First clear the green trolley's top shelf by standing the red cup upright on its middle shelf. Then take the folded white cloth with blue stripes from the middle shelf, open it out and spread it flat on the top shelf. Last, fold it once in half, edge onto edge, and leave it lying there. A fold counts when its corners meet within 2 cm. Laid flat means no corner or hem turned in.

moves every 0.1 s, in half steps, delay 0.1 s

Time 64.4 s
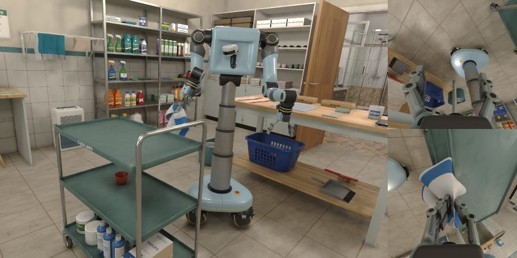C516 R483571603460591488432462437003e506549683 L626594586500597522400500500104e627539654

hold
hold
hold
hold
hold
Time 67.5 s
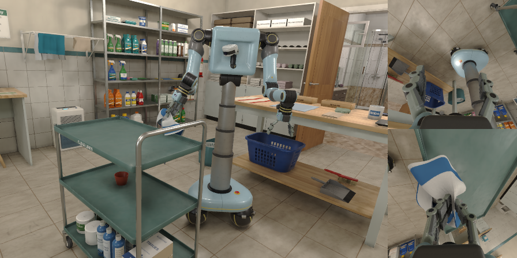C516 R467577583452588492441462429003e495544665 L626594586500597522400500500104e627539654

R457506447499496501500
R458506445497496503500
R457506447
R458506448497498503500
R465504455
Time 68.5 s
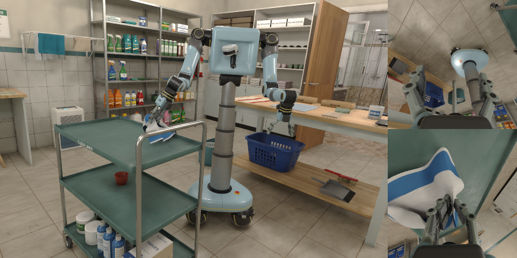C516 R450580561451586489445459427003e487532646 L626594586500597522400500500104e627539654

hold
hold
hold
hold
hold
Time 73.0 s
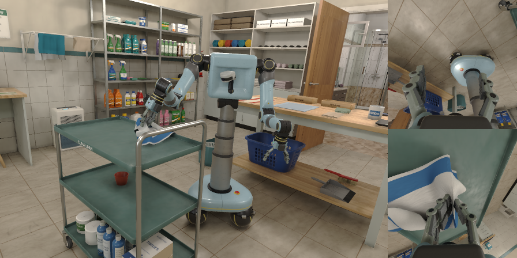C516 R436586558459591491434464435003e470561638 L626635587500597522400500500104e627582654

R446520498493518487500
R449516501493524487500
R452514504491530489500
R456512505489532489500
R456512508489532489500
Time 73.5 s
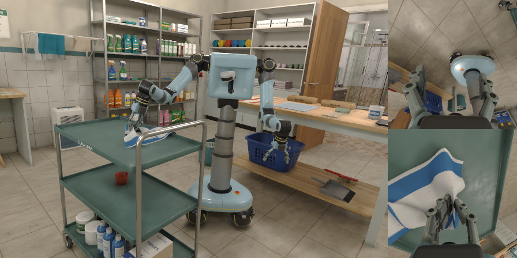C516 R422592558468595492417468454003e461554638 L626635587500597522400500500104e627582654

R458510509490532490500
R463508509490532490500
R470506510490532493500 L500500500
R476506510491534494500
R478506512493534493500
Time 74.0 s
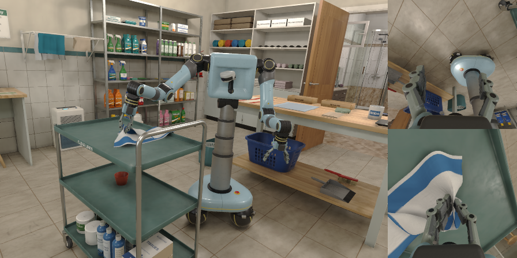C516 R412594560474596491405473484003e456551638 L626635587500597522400500500104e627582654

R480506512493534493500
R485506513493534493500
R485504513491534494500
R485504513493534493500
R485506513493534493500
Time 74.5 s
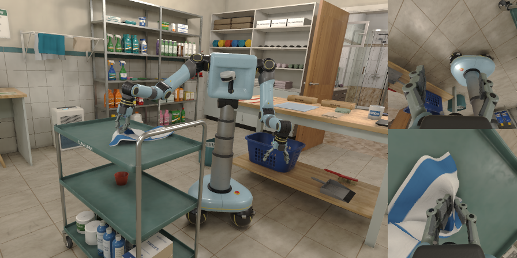C516 R407596564478597492404479518003e453549640 L626635586500597522400500500104e627582654

R487506513493534493500
R486506514494534494500
R485506516494536494500
R486506517493536493500
R486506517493534493500
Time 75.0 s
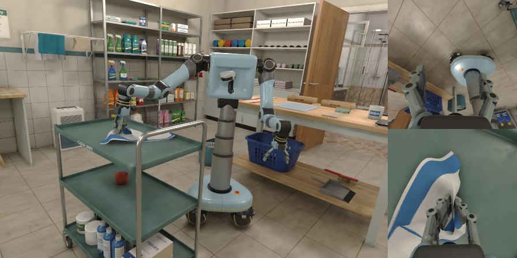C516 R403598567481598493414487550003e450548642 L626635586500597522400500500104e627582654

R485504516494532494500
R489504511496528496500
R493504510497522494500
R496502507497512497500
hold
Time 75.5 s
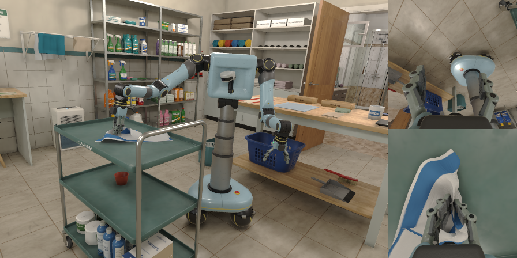C516 R400600571485599493429494570003e448547644 L626635586500597522400500500104e627582654

hold
hold
hold
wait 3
R496500501500492500500
R490500502499484501500
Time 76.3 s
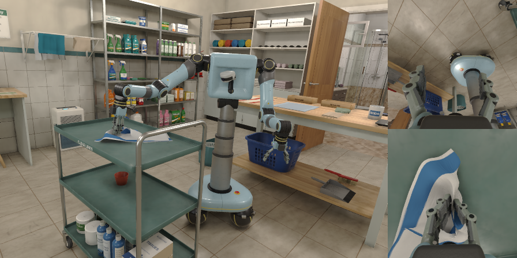C516 R400600571484598492428494569003e448547645 L626635586500597522400500500104e627582654

R484500502499476504500
R484500502499470504500
R484500502497466506500
R483500503497466506500
R482500502496466504500
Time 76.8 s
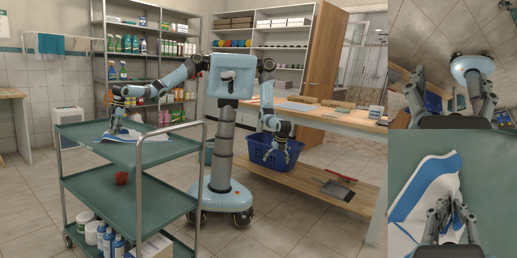C516 R396600571483598486412491546003e446547648 L626635587500597522400500500104e627582654

R483502500497466503500
R484502502499468504500
R484500502497468506500
R492504503499472504500
R499510501497480503500
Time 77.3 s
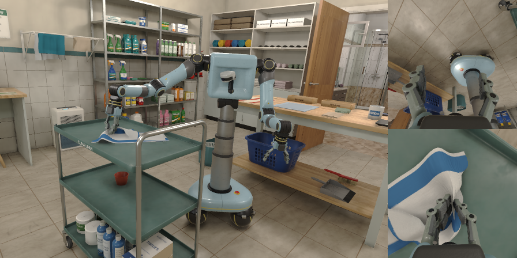C516 R392601572485597480402489518003e443546650 L626635587500597522400500500104e627582654

R506514500499488501500
R507512501500496500506
R503506500500500500500
R497502500499500501519
R492500500499500504500
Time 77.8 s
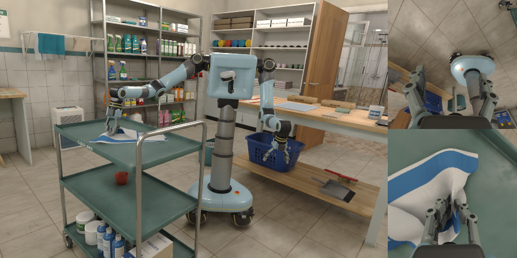C516 R392603572485596478402488513015e443548651 L626635587500597522400500500104e627582654

R489502503499502504525
R487502502499502504500
R487502502499500504525
R487502502499500504500
R486502503500502503517
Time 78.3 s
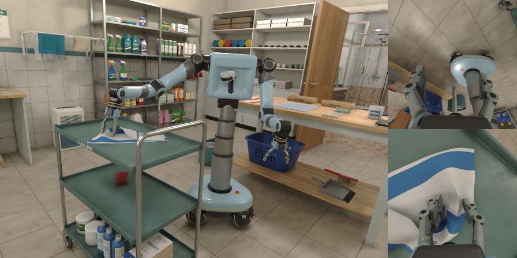C516 R389603572482596477402484513051e443547652 L626635587500597522400500500104e627582654

R489502503500502503500
R493498502
R497476500
R504448501499500501500
R520422503
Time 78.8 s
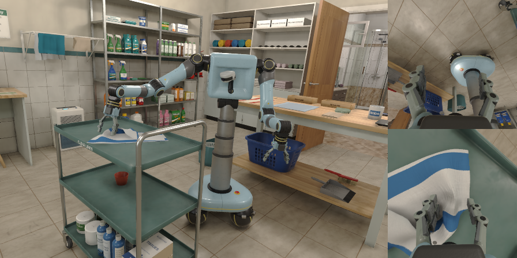C516 R387599572480595477402483514065e442547652 L626635586500597522400500500104e627582654

R538412504500502500505
R559422505500510497500
R579438507500516494507
R592448509498516493500
R595452509498516493504
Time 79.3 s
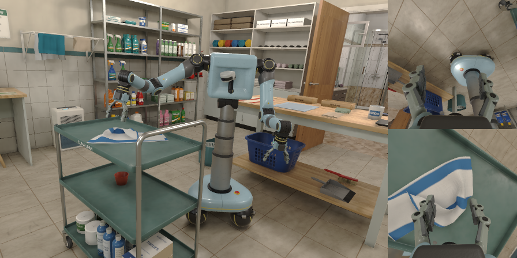C516 R405578573480595477404485524074e438546660 L626635587500597522400500500104e627582654

R596454507500516492500
R593456507500516492500
R581462506500514494500
R562470505500510494500
R534482502
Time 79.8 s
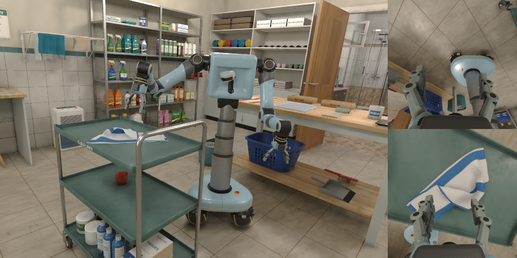C516 R427568575481596479407490536078e441549658 L626635586500597522400500500104e627582654

R510494501501502499503
R501498501
hold
hold
hold
R499512496497492497500
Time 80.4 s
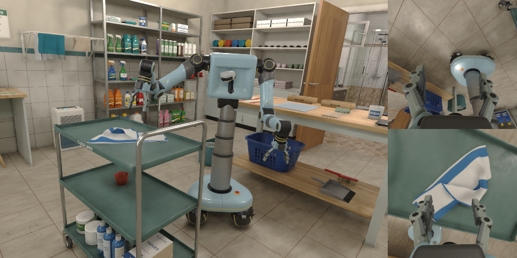C516 R428567575481596480408490537081e442550657 L626635587500597522400500500104e627582654

R497526492496482496504
R496536490497474494500
R496542487496468493505
R496546485494466494500
R494546486494466494504
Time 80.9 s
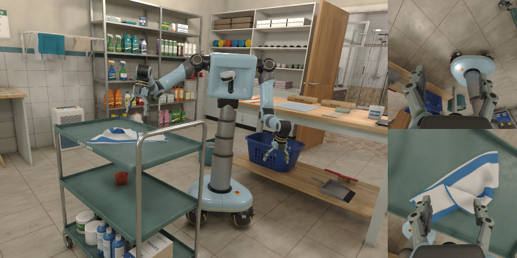C516 R427576572491596474401495516088e440550661 L626635586500597522400500500104e627582654

R494546486496466493500
R494546486496468493503
R496544487494468494500
R497542489494468494500
R496540490494470494500
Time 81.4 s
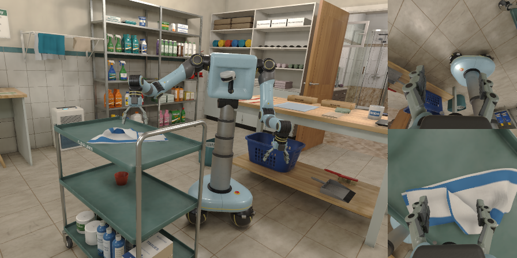C516 R426589568506595469401501485096e441552661 L626635586500597522400500500104e627582654

R497538492494474494500
R498536493497484497500
R499534496500494500503
R499534499500500500500
R500534500
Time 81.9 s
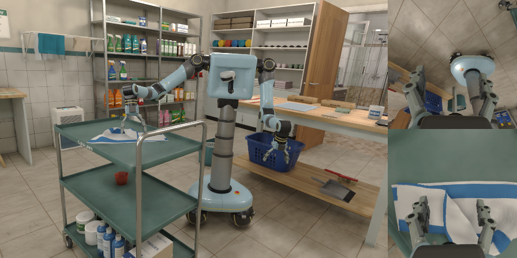C516 R425599566515594469405505469098e444554659 L626635586500597522400500500104e627582654

R500530500
R499522501
R499512501
R501502501
R501502501500500500497
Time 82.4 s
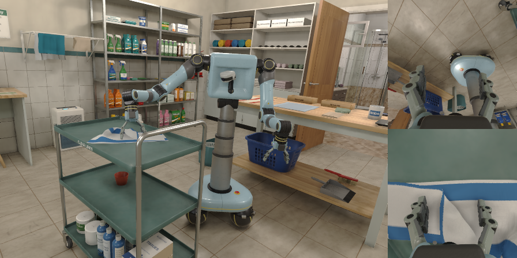C516 R425605566515594469405505469099e445556658 L626635587500597522400500500104e627582654

R501502501500500500496
R500502500500500500490
R500504500500500500505
R500506500500500500507
hold
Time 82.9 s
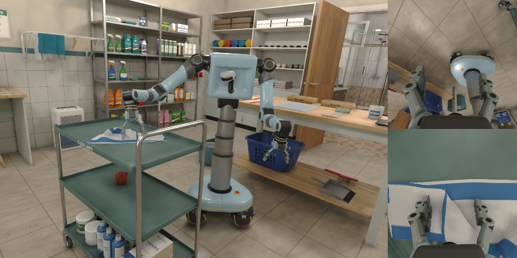C516 R425605566515594469405505469094e445556658 L626635587500597522400500500104e627582654

R501502501
hold
hold
R500506500
R500508500
hold
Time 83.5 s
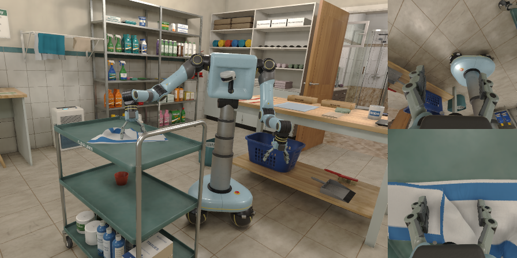C516 R425605566515594468405505469098e445556658 L626635587500597522400500500104e627582654

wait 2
R500508500500502500500
R496506493500510500500
R490506487500520500500
R486506480500528500500
R483506475500536500500
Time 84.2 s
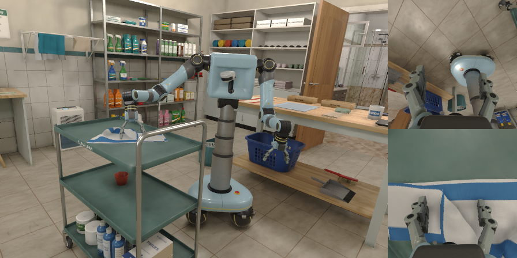C516 R424605565512594467402505479098e446556657 L626635587500597522400500500104e627582654

R481506473500538500500
R481506473500538500500
R481506473500540500500
R480506475500540500500
R480506475500538500500
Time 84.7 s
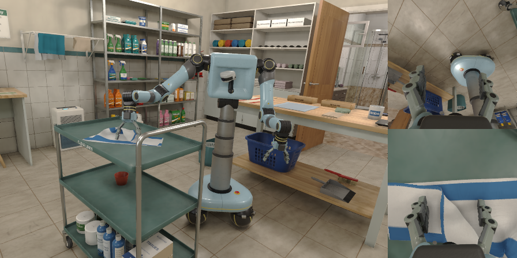C516 R419605558501594465401505510098e450555651 L626635587500597522400500500104e627582654

R480506475500538500500
R481506473500540500500
R481506473500540500500
R481506473500538500500
R480506475500538500500
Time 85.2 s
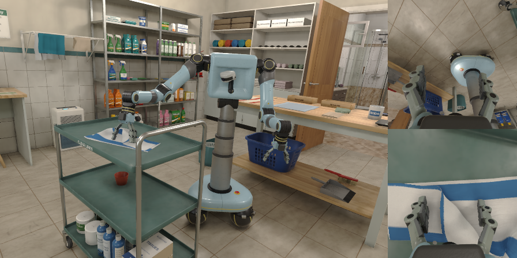C516 R414605551489594468410505544098e455552642 L626635587500597522400500500104e627582654

R484506479500532500500
R487502485500524500500
R496480493500514500500
R501452501500506500496
R512432517503500497500
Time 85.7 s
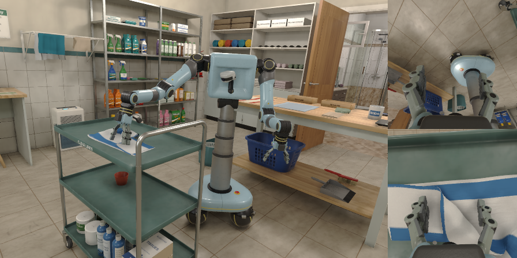C516 R411602547481594472424504565098e458547634 L626635586500597522400500500104e627582654

R523428531508494494489
R532444545518490490500
R539466555525488485491
R536478552524488487500
R529484542520490488500
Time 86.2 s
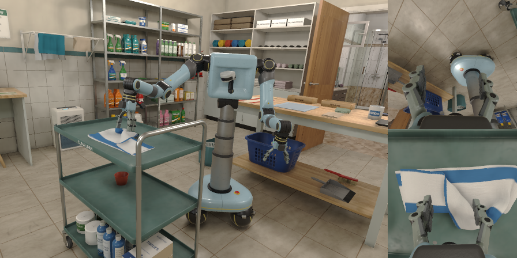C516 R418588557490598484420502560079e454548639 L626635586500597522400500500104e627582654

R517490525511494491500
hold
hold
hold
R499512501504492499500
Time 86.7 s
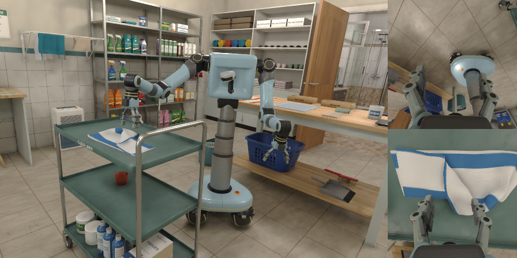C516 R421587561495599490418502557079e453548639 L626635586500597522400500500104e627582654

R497526503506484497495
R496538501506476494500
R493542502506474494500
R494540503506482497500
R497536503503492500500
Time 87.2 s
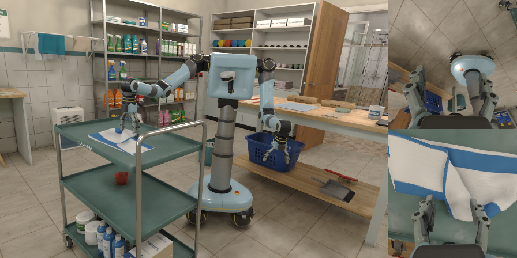C516 R420596562501600495409503542074e455545635 L626635586500597522400500500104e627582654

R499534501500496500500
R500534503
R500530500
R500522500
R500510500
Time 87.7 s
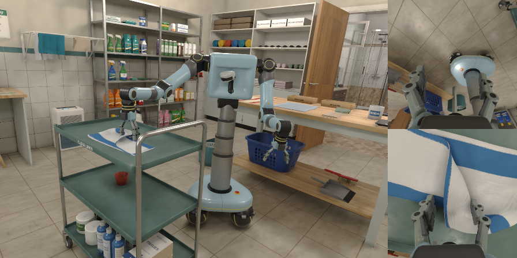C516 R420604562501600496408503539074e457546635 L626635587500597522400500500104e627582654

R501508501
hold
R501506501
hold
hold
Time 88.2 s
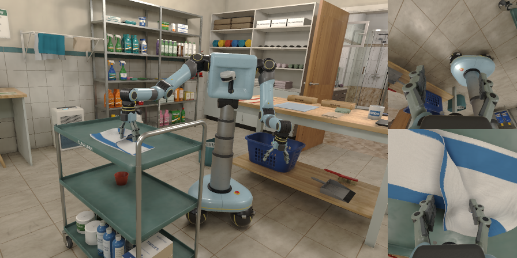C516 R420605562500600496408502539074e457546635 L626635587500597522400500500104e627582654

hold
hold
hold
R494502503499502496483
R487498507497500494467
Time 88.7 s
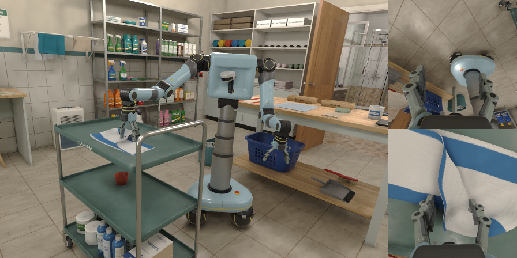C516 R420605562500600496408502539073e457546635 L626635587500597522400500500104e627582654

R483498509496500493500
R485498507497500492490
R485500507499500496490
R482500507500500500490
R483498509501500501490
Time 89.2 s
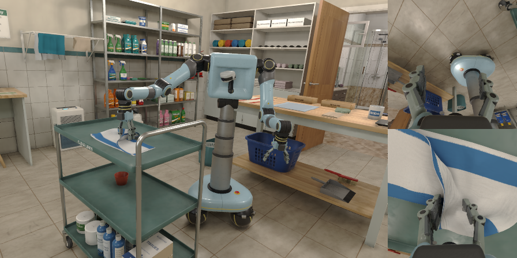C516 R416604564504600494408506539046e454544635 L626635586500597522400500500104e627582654

R486494506501500504490
R489492506502502507490
R490492504503502508490
R494494503503500506490
R499496501501500501490
